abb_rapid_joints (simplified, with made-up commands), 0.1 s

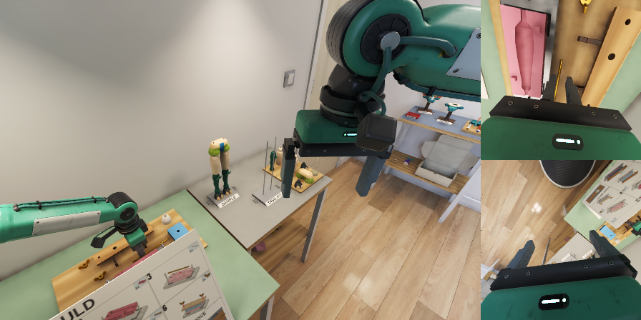R joints 122 42 -86 122 -57 98 -97, 400 -140 1247, 0 0 -100, 0 100 0, 110. L joints 83 48 -114 88 86 -60 -6, 603 333 791, -1 0 -100, 74 67 -1, 20. Torso joints 671. Base. Camera 144 -2 1479, 82 -2 -57, -3 -100 0
T_ROB_R: MoveAbsJ [121.6,41.6,-86.4,121.6,-56.8,97.8,-96.8], v10, fine, tool0;
T_ROB_R: g_MoveTo 110.0;
T_ROB_L: MoveAbsJ [82.5,47.8,-113.9,87.7,85.7,-60.4,-5.8], v10, fine, tool0;
T_ROB_L: g_MoveTo 19.6;
Set_torso [670.7];
Set_base [0.0,0.0,0.0];

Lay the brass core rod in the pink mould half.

T_ROB_L: MoveAbsJ [81.7,46.9,-113.8,86.6,85.4,-59.7,-5.8], v50, fine, tool0;
